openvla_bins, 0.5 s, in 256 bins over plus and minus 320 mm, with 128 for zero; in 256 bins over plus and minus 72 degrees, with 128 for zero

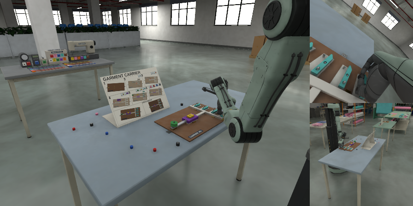R 435 69 1156, 3 91 42, 80 -27 53, 6, tips 22 38 128, 24 72 130, 8 54 76, -13 52 68. Base. Camera 1387, 0 -92 -40

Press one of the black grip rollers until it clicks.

128 125 126 128 128 128 34 128 126 128 128 131 128 128 128 131 128 127 131 128 128 128
